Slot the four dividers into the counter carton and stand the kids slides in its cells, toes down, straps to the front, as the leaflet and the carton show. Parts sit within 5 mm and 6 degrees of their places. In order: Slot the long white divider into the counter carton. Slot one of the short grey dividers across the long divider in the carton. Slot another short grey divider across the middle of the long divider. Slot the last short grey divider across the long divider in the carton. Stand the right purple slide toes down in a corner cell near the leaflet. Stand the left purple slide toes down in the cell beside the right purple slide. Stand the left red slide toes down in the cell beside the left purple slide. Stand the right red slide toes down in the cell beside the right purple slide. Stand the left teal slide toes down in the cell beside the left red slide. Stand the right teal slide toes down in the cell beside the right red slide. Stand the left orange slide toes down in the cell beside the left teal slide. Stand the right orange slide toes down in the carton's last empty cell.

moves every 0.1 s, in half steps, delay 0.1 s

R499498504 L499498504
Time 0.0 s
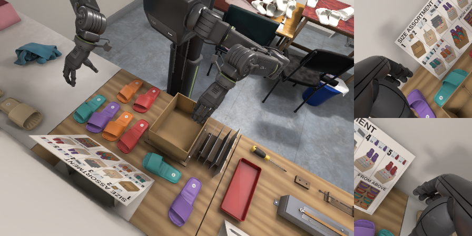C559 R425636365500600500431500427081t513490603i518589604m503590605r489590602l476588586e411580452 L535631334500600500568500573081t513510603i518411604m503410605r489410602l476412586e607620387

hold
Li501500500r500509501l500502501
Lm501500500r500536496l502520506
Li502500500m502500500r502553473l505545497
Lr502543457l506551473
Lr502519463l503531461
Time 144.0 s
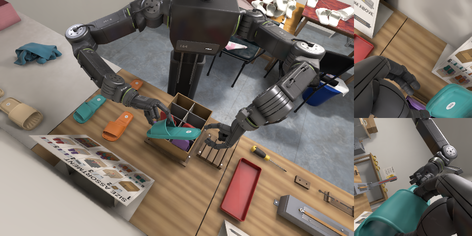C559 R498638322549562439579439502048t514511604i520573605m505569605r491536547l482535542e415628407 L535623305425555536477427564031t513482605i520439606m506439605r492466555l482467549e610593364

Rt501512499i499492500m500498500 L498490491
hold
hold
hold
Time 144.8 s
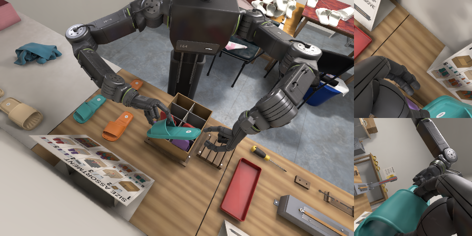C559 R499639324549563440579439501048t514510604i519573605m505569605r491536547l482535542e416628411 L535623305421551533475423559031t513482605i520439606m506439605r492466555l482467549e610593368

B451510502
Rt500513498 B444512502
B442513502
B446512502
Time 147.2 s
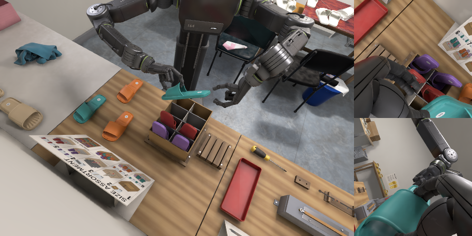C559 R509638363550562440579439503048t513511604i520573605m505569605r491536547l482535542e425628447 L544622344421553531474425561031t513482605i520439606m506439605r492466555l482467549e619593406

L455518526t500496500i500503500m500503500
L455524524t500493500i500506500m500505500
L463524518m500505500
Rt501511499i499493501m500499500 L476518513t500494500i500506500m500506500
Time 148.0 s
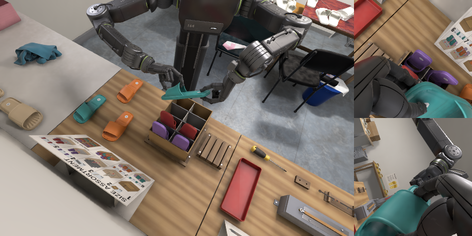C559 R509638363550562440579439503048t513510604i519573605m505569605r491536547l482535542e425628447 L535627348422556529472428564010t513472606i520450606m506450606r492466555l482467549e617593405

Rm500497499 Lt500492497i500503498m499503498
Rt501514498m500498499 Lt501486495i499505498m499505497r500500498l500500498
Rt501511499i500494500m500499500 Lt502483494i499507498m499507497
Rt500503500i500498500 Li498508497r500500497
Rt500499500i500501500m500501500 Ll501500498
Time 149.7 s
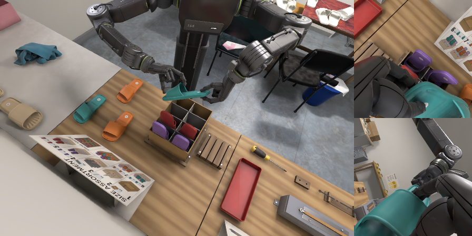C559 R509638363550562440579439503079t513492604i520583606m505586605r492534554l482533549e425628447 L535627348422556529472428564008t513470604i519450605m505450605r492465548l482465543e617593405

Ri500503499
Rr500500501
Rr500500501
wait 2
R499496506
R487478521
R469460542i500504499m500501500 L504500501498502500500
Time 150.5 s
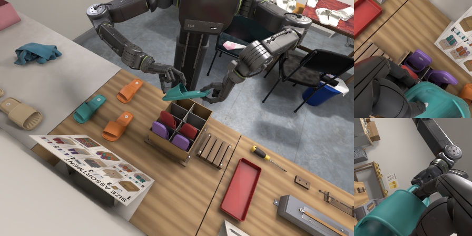C559 R509637363550562440579439503080t513492604i520583606m505586605r492534555l482533550e425628447 L535627348422556529472428564008t513470604i519450605m505450605r492465548l482465543e617593405

R446448561501502502500 L508512494495506497500
R423450572505504505500i500503499 L511522488491512494500
R406482566512508511500 L511520490484520490500
R394518555519510515500 L507514498477528486500
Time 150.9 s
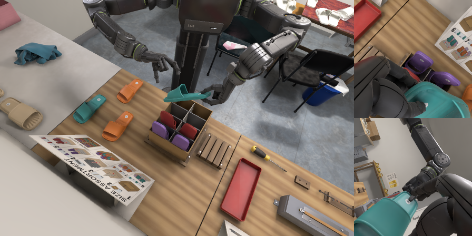C559 R498631373547565440581441500081t513492604i520586605m505587605r492534555l482533550e419620460 L536629347425559531474431568008t513470604i519450605m505450605r492465548l482465543e616595404

R387550541524512518500 L505504505471534483500
R385566532528514521500 L503500511470538480500e495484503
R384574528528516521500 L503498513470538480500
R384576528528516521500 L503498515470538478500
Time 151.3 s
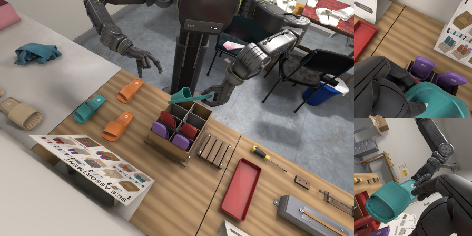C559 R480640378536576446586450487081t513492604i520587605m505587605r492534555l482533550e417612471 L537630347438571534482445581008t513470604i519450605m505450605r492465548l482465543e616593405

R384580528526516521500 L503498515470538478500
R384578528525514523500 L503498515470538478500
R384580528525514523500 L503498515470540480500
R385580526524514520500 L503498513470540480500
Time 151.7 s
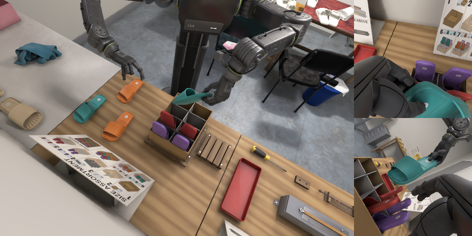C559 R462653382523586455589462474081t513492604i520587605m505587605r492534555l482533550e416607477 L537631349454582533494460592008t513470604i519450605m505450605r492465548l482465543e616591405

R385580526524514520500 L503498515470540480500
R385580526522514520500 L503500515470538480500
R385580526522514520500 L502500517470538478500
R385580526522514520500 L502500517470538478500
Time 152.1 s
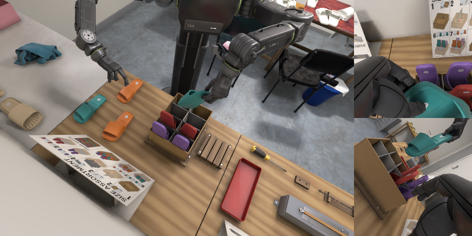C559 R443665386512593464590475463081t513492604i520587605m505587605r492534555l482533550e416607478 L538631351470591527511475596007t513470604i519450605m505450605r492465548l482465543e617589406

R385582526522512518500 L502498517470540478500e503486505
R387582524521512517500 L502498517470540480500e505484505
R387582524521512517500 L502500517470540480500
R387582524521512517500 L504502517472538481500
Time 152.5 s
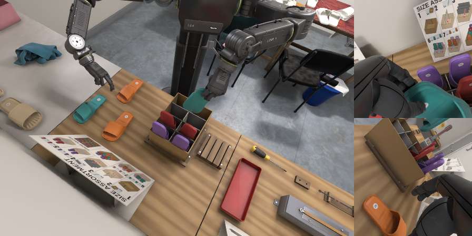C559 R425678389502597475589487455081t513492604i520587605m505587605r492534555l482533550e416610475 L538632353485598516529489595007t513470604i519450605m505450605r492465548l482465543e618587407

R393588524519512517500 L504502517472538481500
R407594521517510516500 L502508517472536481500
R435590515511508513500 L501526513477530484500
R463580510 L499542506
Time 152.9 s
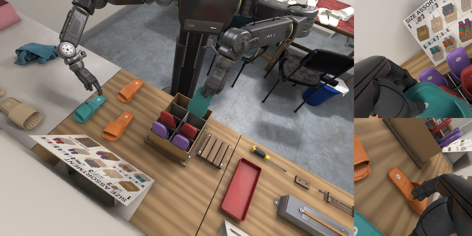C559 R409692393493598484587498450081t513492604i520587605m505587605r492534555l482533550e417618470 L539633355497600503546499589007t513470604i519450605m505450605r492465548l482465543e620586408

R486556505 L500540502493510494500
hold
hold
hold
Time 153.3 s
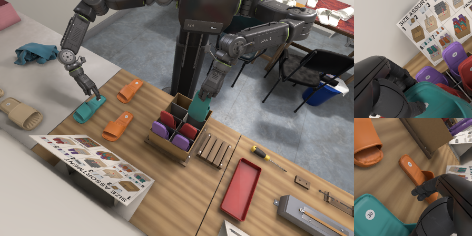C559 R407700393491598485586500449081t513492604i520587605m505587605r492534555l482533550e418622468 L538638354500600500550500586007t513470604i519450605m505450605r492465548l482465543e620588407

hold
hold
R502528500 L503528497
R502556500500502500500 L501556494498502501500e494522492
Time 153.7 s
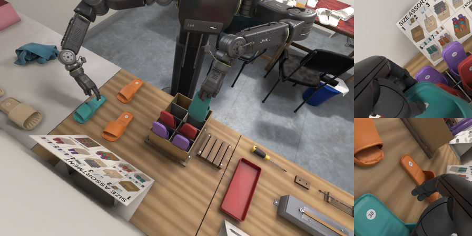C559 R407700393491598485586500449081t513492604i520587605m505587605r492534555l482533550e418622468 L538639354500600500550500586007t513470604i519450605m505450605r492465548l482465543e619589407

R502578500e514552466 L500586492
R502580500e517552465 L498600491
R502574500500502500500 L498608491
R503564503t500504500i500497500m500497500 L500608492501500502500
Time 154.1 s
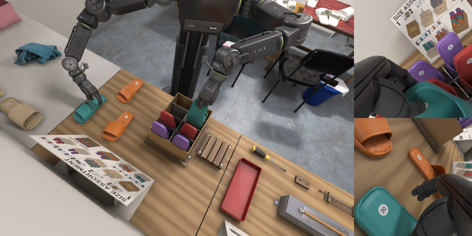C559 R407713393492599485586500448081t513492604i520587605m505587605r492534555l482533550e420630463 L538653352500600499551501586007t513470604i519450605m505450605r492465548l482465543e618595405

R503544503t500507500i500495500m500495500 L504600493502500507500
R503524503i500495500m500495500 L508590494504500509500
Rt500506500i500495500m500495500 L510578494506500510500
Rt500507500i500495500m500495500 L512566495506500510500
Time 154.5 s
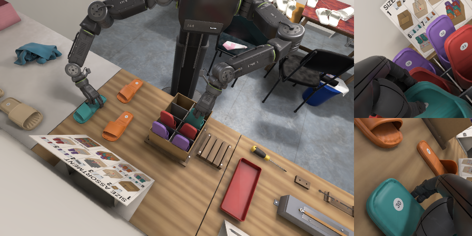C559 R407718393492599485585500448069t513499604i520581605m505581605r492534555l482533550e422634461 L538668351496600502551501586007t513470604i519450605m505450605r492465548l482465543e618604403

Rt500502500i500499500m500499500 L509546496504500507500
Rt500508501i500497501m500497500
Rt500514501i500494501m500494500r500500497l500501498
Rt500518500i500491501m500492500l501500498
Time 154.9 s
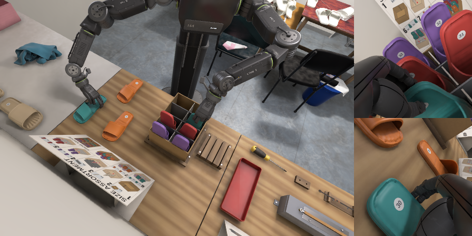C559 R407718393492599485585500448067t513501604i520580605m505581605r492534555l482533549e422634461 L539674350493600504551500586007t513470604i519450605m505450605r492465548l482465543e618609403

Rl501500498
Rm500491500r500500498l501500498
Rr500500498
Rr500500498l500500498 L501498502
hold
Rr500500498l500500498
hold
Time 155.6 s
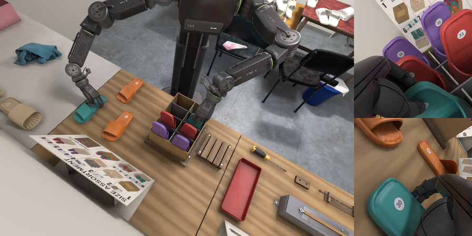C559 R407718393492599485585500448066t513502604i520580605m505581605r492534549l482533544e422634461 L539674350493600504551500586007t513470604i519450605m505450605r492465548l482465543e618609403

L500498502
Rt501516500r500501498l500501499 Lt500485495i499509497m500507497r499499499
hold
hold
L503500503503500505500
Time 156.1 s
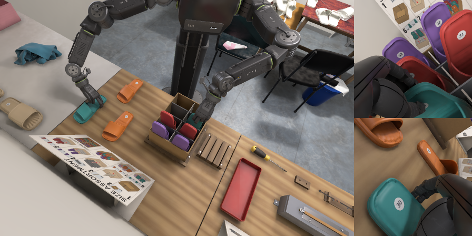C559 R407718393492599485585500448066t513502604i520580605m505581605r492535548l482534543e422634461 L539674350493600504551500586007t512471604i520451605m505450605r491464547l482465543e618609403

L503502503504500509500
L504504501504498509500
L504504501502498509500
L503506503
